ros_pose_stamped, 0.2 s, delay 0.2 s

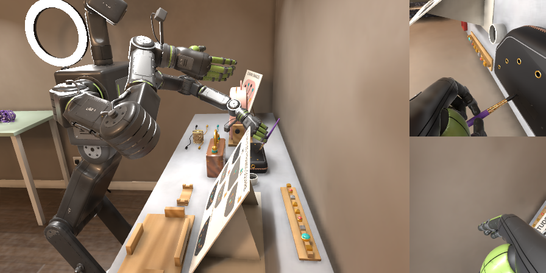R 412 -19 508, 45 89 -2, 82 -43 -38, 96, tips 15 -12 123, 21 106 124, 4 106 125, -13 107 122, -28 104 102. L 569 308 116, 82 3 -58, -6 100 -3, 0, tips 18 -36 106, 19 -54 108, 7 -45 63, -10 -43 56, -22 -42 51. Base. Camera 557 -863 577, -21 91 -35, 98 21 -5
right_pose: {position: {x: 0.4117, y: -0.0195, z: 0.5085}, orientation: {x: -0.669, y: -0.247, z: -0.516, w: 0.476}}
right_gripper: {position: 0.0960}
right_thumb: {thumb_x: 0.0149, thumb_y: -0.0120, thumb_z: 0.1231}
right_index: {index_x: 0.0211, index_y: 0.1056, index_z: 0.1242}
right_middle: {middle_x: 0.0039, middle_y: 0.1063, middle_z: 0.1253}
right_ring: {ring_x: -0.0125, ring_y: 0.1067, ring_z: 0.1216}
right_little: {little_x: -0.0282, little_y: 0.1043, little_z: 0.1022}
left_pose: {position: {x: 0.5689, y: 0.3077, z: 0.1162}, orientation: {x: -0.034, y: 0.887, z: 0.001, w: 0.461}}
left_gripper: {position: 0.0000}
left_thumb: {thumb_x: 0.0176, thumb_y: -0.0357, thumb_z: 0.1062}
left_index: {index_x: 0.0188, index_y: -0.0544, index_z: 0.1083}
left_middle: {middle_x: 0.0066, middle_y: -0.0452, middle_z: 0.0626}
left_ring: {ring_x: -0.0102, ring_y: -0.0429, ring_z: 0.0563}
left_little: {little_x: -0.0221, little_y: -0.0422, little_z: 0.0510}
base: {forward: 0.0000, left: 0.0000, turn_left: 0.000}

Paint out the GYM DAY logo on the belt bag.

right_pose: {position: {x: 0.4115, y: -0.0192, z: 0.5086}, orientation: {x: -0.668, y: -0.247, z: -0.516, w: 0.476}}
left_pose: {position: {x: 0.5668, y: 0.3289, z: 0.1158}, orientation: {x: -0.034, y: 0.887, z: 0.001, w: 0.461}}
left_thumb: {thumb_x: 0.0187, thumb_y: -0.0450, thumb_z: 0.1019}
left_index: {index_x: 0.0211, index_y: -0.0443, index_z: 0.1013}
left_middle: {middle_x: 0.0066, middle_y: -0.0452, middle_z: 0.0625}
left_ring: {ring_x: -0.0107, ring_y: -0.0424, ring_z: 0.0568}
left_little: {little_x: -0.0217, little_y: -0.0422, little_z: 0.0510}
